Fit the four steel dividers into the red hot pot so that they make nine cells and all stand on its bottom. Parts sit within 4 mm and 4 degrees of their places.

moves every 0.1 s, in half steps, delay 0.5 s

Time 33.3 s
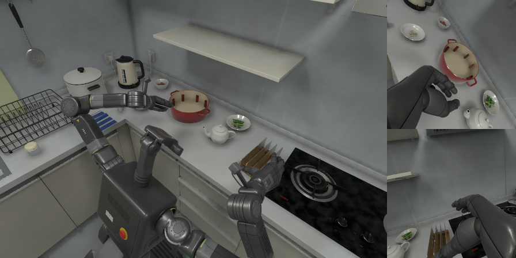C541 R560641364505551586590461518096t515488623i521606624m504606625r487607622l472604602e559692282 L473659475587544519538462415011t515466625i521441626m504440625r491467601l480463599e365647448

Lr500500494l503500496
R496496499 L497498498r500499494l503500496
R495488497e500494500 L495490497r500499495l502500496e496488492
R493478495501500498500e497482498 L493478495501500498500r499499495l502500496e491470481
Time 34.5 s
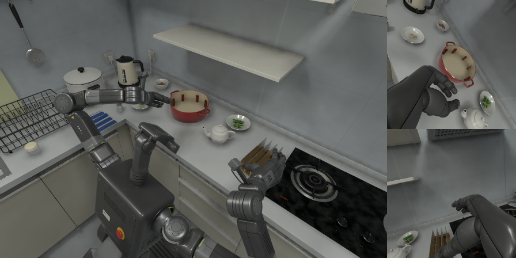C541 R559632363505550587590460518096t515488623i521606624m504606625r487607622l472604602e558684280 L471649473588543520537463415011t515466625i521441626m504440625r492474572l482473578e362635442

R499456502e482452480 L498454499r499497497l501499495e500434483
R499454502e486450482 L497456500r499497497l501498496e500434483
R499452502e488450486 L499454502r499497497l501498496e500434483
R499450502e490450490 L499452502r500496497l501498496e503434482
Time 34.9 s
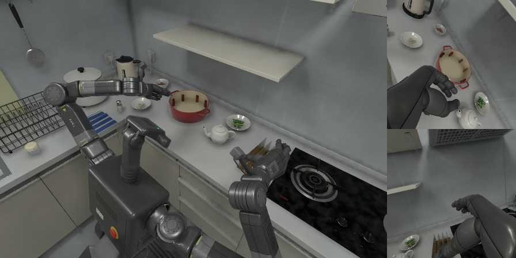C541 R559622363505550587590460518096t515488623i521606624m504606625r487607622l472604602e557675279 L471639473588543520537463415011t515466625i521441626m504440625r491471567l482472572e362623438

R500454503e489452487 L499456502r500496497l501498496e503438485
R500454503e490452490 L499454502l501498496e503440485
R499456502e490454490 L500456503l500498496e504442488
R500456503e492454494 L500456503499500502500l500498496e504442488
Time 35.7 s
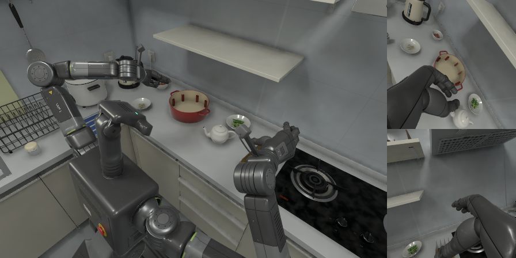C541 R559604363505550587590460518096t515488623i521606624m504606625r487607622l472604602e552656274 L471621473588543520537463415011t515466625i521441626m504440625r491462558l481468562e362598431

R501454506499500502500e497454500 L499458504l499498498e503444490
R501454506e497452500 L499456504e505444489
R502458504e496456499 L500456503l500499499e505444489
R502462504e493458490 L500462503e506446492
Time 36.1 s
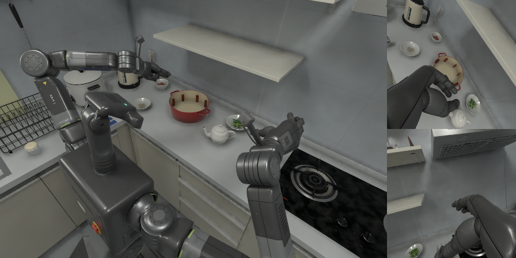C541 R559596363505550586590460518096t515488623i521606624m504606625r487607622l472604602e550647273 L472613473588544520537463415011t515466625i521441626m504440625r491462558l480465557e362587428

R500470503e488460482 L502472504499500502500e506450495
R500482503e492474487 L501484506e506464495
R500492503e496488495
Re502502504
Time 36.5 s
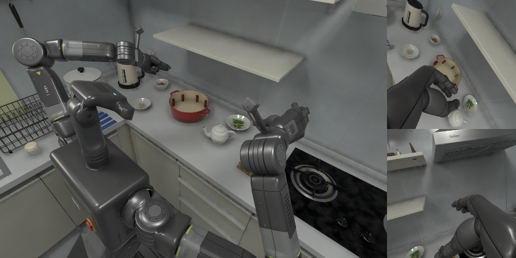C541 R560587364505550586590461518096t515488623i521606624m504606625r487607622l472604602e550638273 L472605474588544520537463415011t515466625i521441626m504440625r491462558l479463555e363576426

hold
hold
L499498502
hold
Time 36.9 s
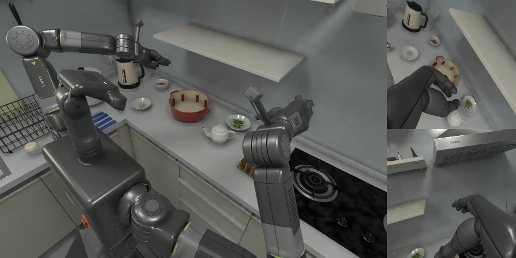C541 R560582364505550586590461518096t515488623i521606624m504606625r487607622l472604602e548631271 L472600474587544519538463415011t515466625i521441626m504440625r491462558l479462554e364566425

R499498502 B500501497
B500503490
B501505481
B502508471
B502510461
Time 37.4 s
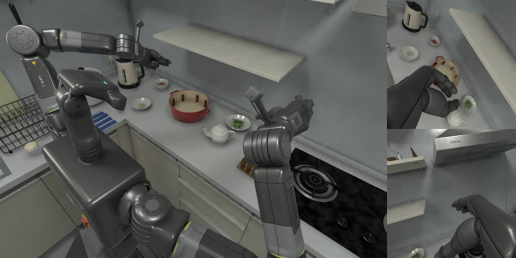C541 R560582364505550586590461518096t515488623i521606624m504606625r487607622l472604602e548631271 L472600474587544519538463415011t515466625i521441626m504440625r491462558l479462554e364566425

B502513452
B503515445
B504517438
B504518432
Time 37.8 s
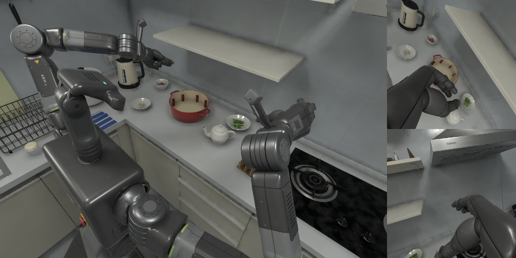C541 R560582358509550586591461513096t515488623i521606624m504606625r487607622l472604602e543631267 L478600473588544515533463413011t515466625i521441626m504440625r491462558l479462554e367566430

B505520426
B505521423
B505521421
B505521419
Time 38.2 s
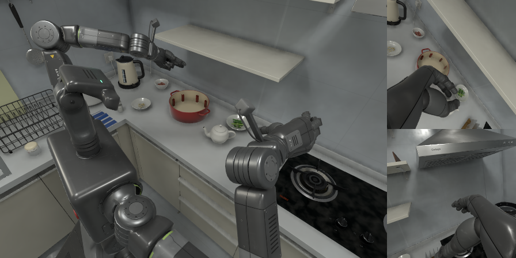C541 R557582343523550583592461499096t515488623i521606624m504606625r487607622l472604602e526631255 L494600470590544501519463409011t515466625i521441626m504440625r491462558l479462554e378566444

B506522418
B505522418
B505521420
B505520424
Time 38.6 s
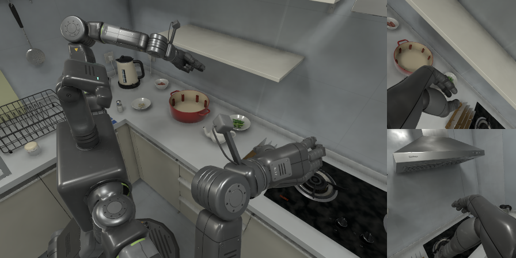C541 R550582325539550577590461480096t515488623i521606624m504606625r487607622l472604602e506631246 L514600461588544483501463407011t515466625i521441626m504440625r491462558l479462554e393566457

B505520428
B504518434
B503516440
B503514447
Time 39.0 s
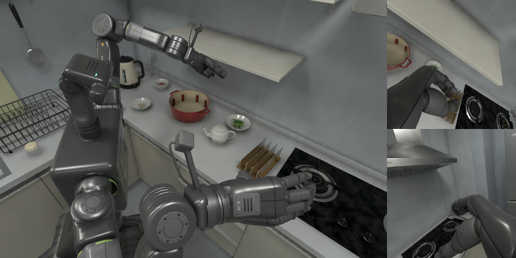C541 R537582305556550565582461459096t515488623i521606624m504606625r487607622l472604602e475631239 L535600446581544462478463410011t515466625i521441626m504440625r491462558l479462554e416566471

B502511456
B502509465
B501507474
B501505484
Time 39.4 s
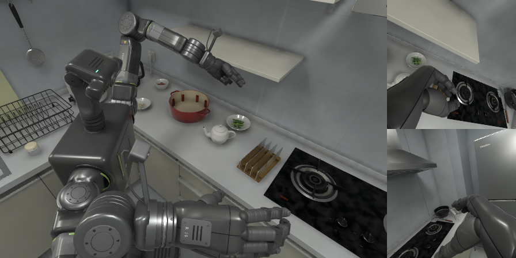C541 R523582291569550552572461443096t515488623i521606624m504606625r487607622l472604602e447631239 L550600429572544446460463416011t515466625i521441626m504440625r491462558l479462554e439566478

hold
hold
hold
hold
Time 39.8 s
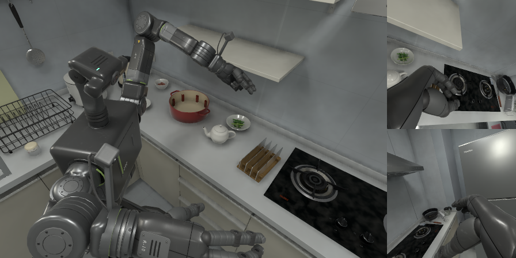C541 R512582283575550543564461434096t515488623i521606624m504606625r487607622l472604602e430631242 L556600418564544438450463422011t515466625i521441626m504440625r491462558l479462554e455566480

hold
hold
L497526510494496508500e510512514
L491554520491492516500e514520522
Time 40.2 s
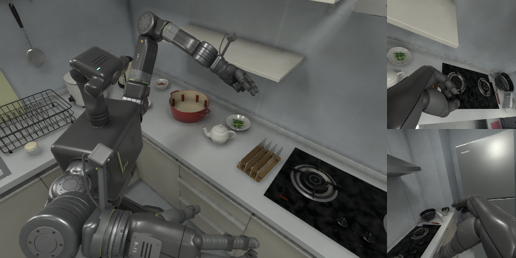C541 R511582283576550542563461433096t515488623i521606624m504606625r487607622l472604602e426631243 L557600416563544436448463423011t515466625i521441626m504440625r491462558l479462554e458566480

L485584528485486524500e513526526
L478598534482484529500e510526527
L471608534478482534500e510530531
L464606531476482534500
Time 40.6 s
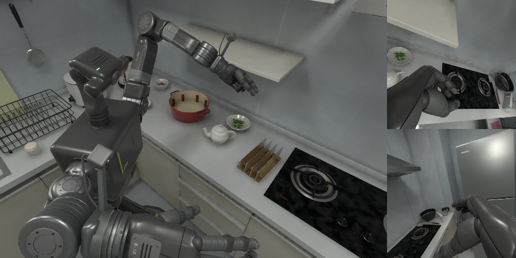C541 R511582282576550542563461433096t515488623i521606624m504606625r487607622l472604602e426631243 L557600416563544436449463423011t515466625i521441626m504440625r491462558l479462554e458566480

L456608528473482535500
L450604526471480534500
L443600521470478532500
L438598518465478532500
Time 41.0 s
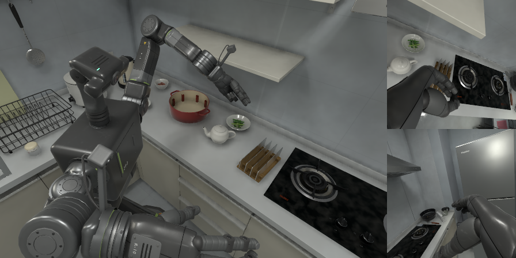C541 R511582282576550542563461433096t515488623i521606624m504606625r487607622l472604602e426631243 L554617421561548437463447424011t515466625i521441626m504440625r491462558l479462554e460570485

L439588513462476532500
L440578509461476531500
L448562505460474528500
L457552499457474526500
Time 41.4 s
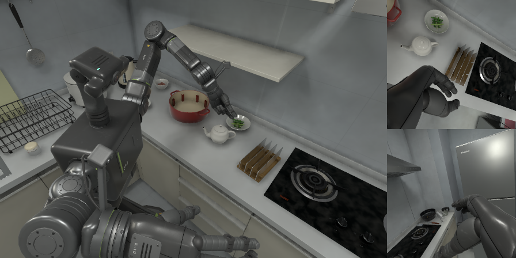C541 R511582283576550542563461433096t515488623i521606624m504606625r487607622l472604602e426631243 L545638426558550436487428432011t515466625i521441626m504440625r491462558l479462554e461578493

L471538496455474525500
L485526497453476521500
L504514498453478518500
L520504497450478516500
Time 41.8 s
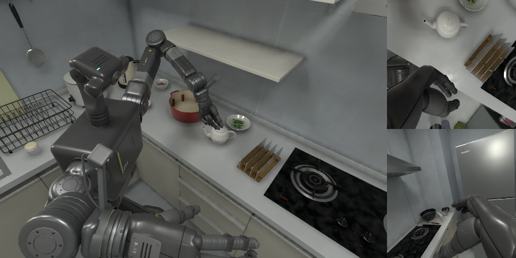C541 R511582283576550542563461433096t515488623i521606624m504606625r487607622l472604602e426631243 L532655428559545433514413453011t515466625i521441626m504440625r491462558l479462554e459591503

L537492499449480513500
L549482500447484509500
L558474502448486505500
L560470501446488501500
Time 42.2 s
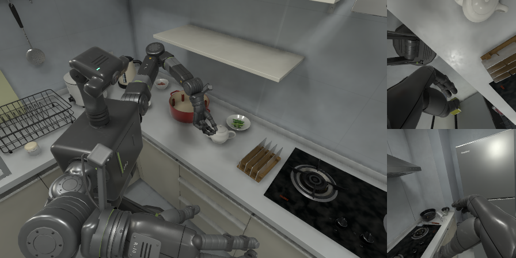C541 R511582283576550542563461433096t515488623i521606624m504606625r487607622l472604602e426631243 L527661428564534432533407485011t515466625i521441626m504440625r491462558l479462554e455608512

L563468501445488498500
L565468502445488495500
L566468500445484495500
L564470499447480495500
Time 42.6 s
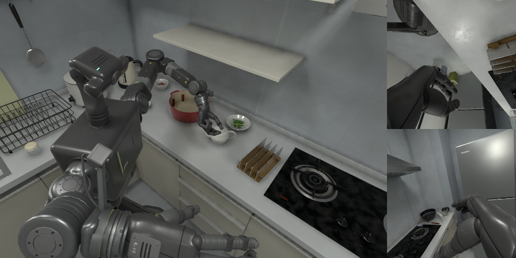C541 R511582283576550542563461433096t515488623i521606624m504606625r487607622l472604602e426631243 L535659428571515431541411522011t515466625i521441626m504440625r491462558l479462554e453618514

L563474494448476497500
L561480490450474498500
L558488487453470504500
L554494487455466508500
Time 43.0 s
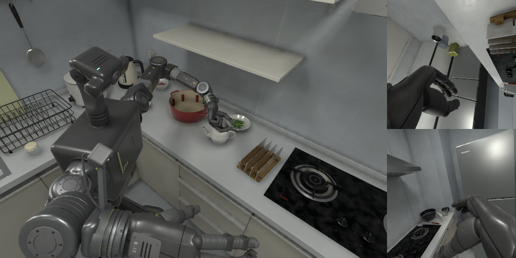C541 R511582283576550542563461433096t515488623i521606624m504606625r487607622l472604602e426631243 L547652428576490436536425556011t515466625i521441626m504440625r491462558l479462554e455627515

L549500483458464514500
L545506485460464518500
L543510489463464521500
L542514493464462523500
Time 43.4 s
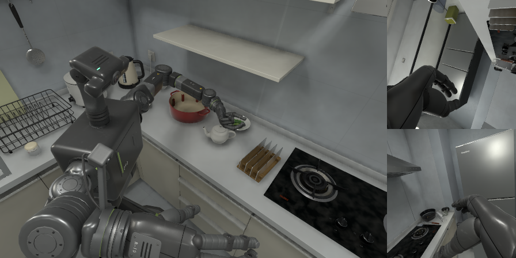C541 R511582283576550542563461433096t515488623i521606624m504606625r487607622l472604602e426631243 L561646427586469460522453585011t515466625i521441626m504440625r491462558l479462554e463641513

L544520500467462526500
L549524503468462528500
L556532508468464531500
L562538510468468534500
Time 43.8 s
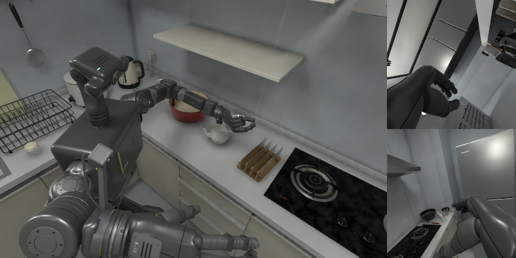C541 R511582283576550542563461433096t515488623i521606624m504606625r487607622l472604602e426631243 L570647426595471487506476597011t515466625i521441626m504440625r491462558l479462554e467655508

L568548511469470537500
L569554510471474538500
L569560507471478541500
L567560506470480542500
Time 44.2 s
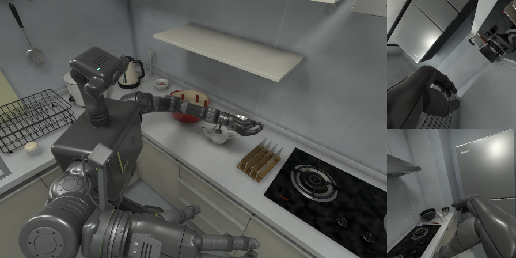C541 R511582283576550542563461433096t515488623i521606624m504606625r487607622l472604602e426631243 L579652427598489517483497599011t515466625i521441626m504440625r491462558l479462554e473673497

L560564501469482544500
L552568495468484546500
L542568493469488544500
L534566490468488546500
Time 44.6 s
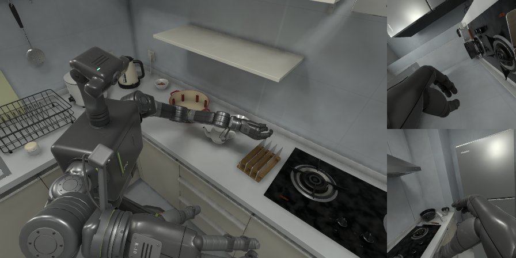C541 R511582282576550542563461433096t515488623i521606624m504606625r487607622l472604602e426631243 L592663429592519535463510592011t515466625i521441626m504440625r491462558l479462554e483681484

L521562488469488544500
L509558487470490545500
L500546490476492537500
L496532492482494529500
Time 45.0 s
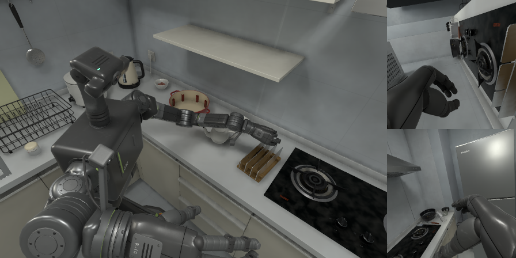C541 R511582282576550542563461433096t515488623i521606624m504606625r487607622l472604602e426631243 L603678429577553537448515584011t515466625i521441626m504440625r491462558l479462554e493680473

L495516497491496516500
L497506500497498508500
hold
hold
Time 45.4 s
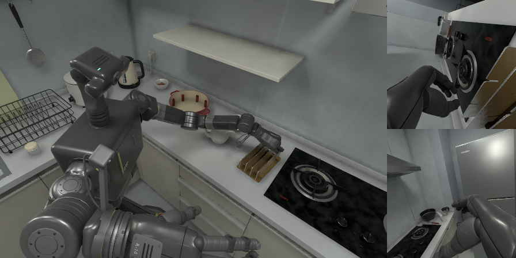C541 R511582282576550542563461433096t515488623i521606624m504606625r487607622l472604602e426631243 L606691426554579529438514577011t515466625i521441626m504440625r491462558l479462554e500678465

hold
L499514502
L500532500500500497500
L500546500
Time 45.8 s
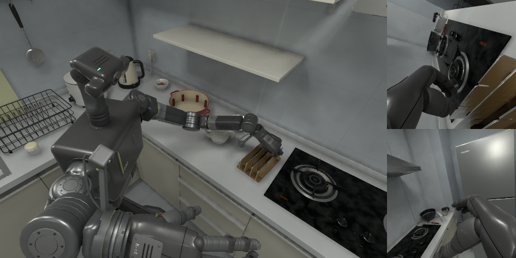C541 R511582282576550542563461433096t515488623i521606624m504606625r487607622l472604602e426631243 L605695425544586525435512575011t515466625i521441626m504440625r491462558l479462554e502677462

L500544500
L499542502
L499536502
L498524503
hold
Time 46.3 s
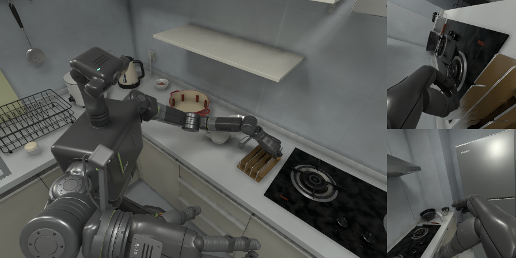C541 R511582282576550542563461433096t515488623i521606624m504606625r487607622l472604602e426631243 L605699425545586525435512575011t515466625i521441626m504440625r491462558l479462554e501678462

hold
L499498502
hold
Lt502483495i500507498m501507497
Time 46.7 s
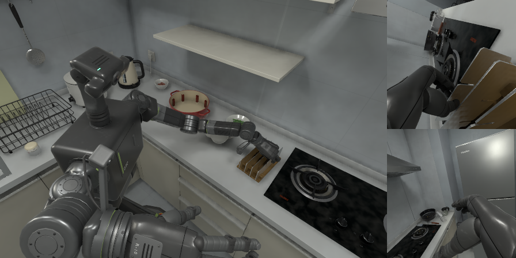C541 R511582282575550542563461433096t515488623i521606624m504606625r487607622l472604602e426631243 L606707425545586525435513575011t515466625i521441626m504440625r491462558l479462554e499681461

Lt502483494
Lt502484494i500507498m501507497
Lt503483492i500507497m500507496
Lt502483492
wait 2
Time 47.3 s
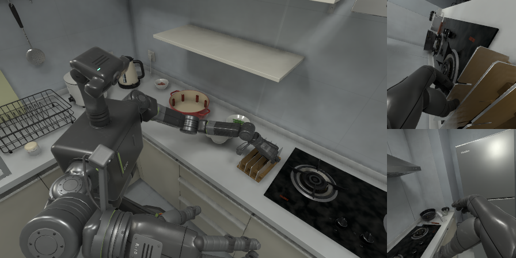C541 R511582282576550542563461433096t515488623i521606624m504606625r487607622l472604602e426631243 L606708425545586525435513575005t516462624i521443625m504442624r491462558l479462554e499681461

hold
hold
hold
hold
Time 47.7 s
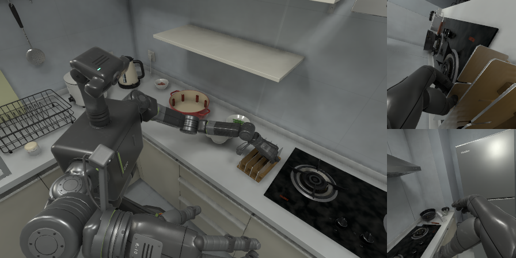C541 R511582282575550542563461433096t515488623i521606624m504606625r487607622l472604602e426631243 L605708425545586525435513575000t517457622i521445625m504444623r491462558l479462554e499681461

L500496500
hold
hold
L500496500
hold
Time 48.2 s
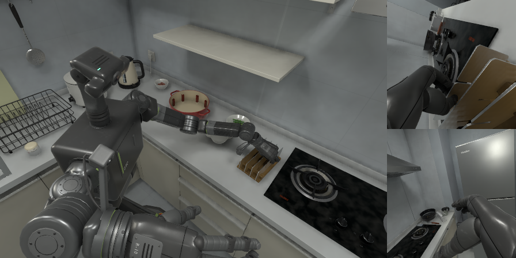C541 R511582282575550542563461433096t515488623i521606624m504606625r487607622l472604602e426631243 L605708425545586525435513575000t516457622i522444625m504444623r491462558l479462554e499681461

hold
hold
L499468502
L497440500
L499410502
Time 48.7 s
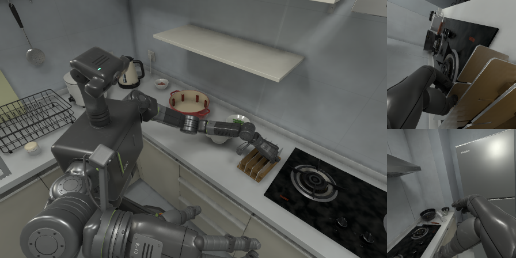C541 R511582282575550542563461433096t515488623i521606624m504606625r487607622l472604602e426631243 L606708425545586525435512575000t516457622i522445625m504444623r491462558l479462554e499681461

L494404501
L490398507500496500500
L477404515500494500500
L452424537500486500500
L428444557499480502500t500485493
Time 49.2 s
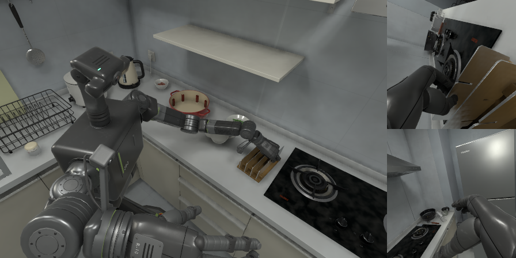C541 R512582282575550542563461433096t515488623i521606624m504606625r487607622l472604602e426631243 L606703425545586525435513575000t516457622i522444625m504444623r491462558l479462554e500679462

L411464569500474503500t499485493
L407468572500472503500
L407474572499472502500t498484493
L409474573499472502500
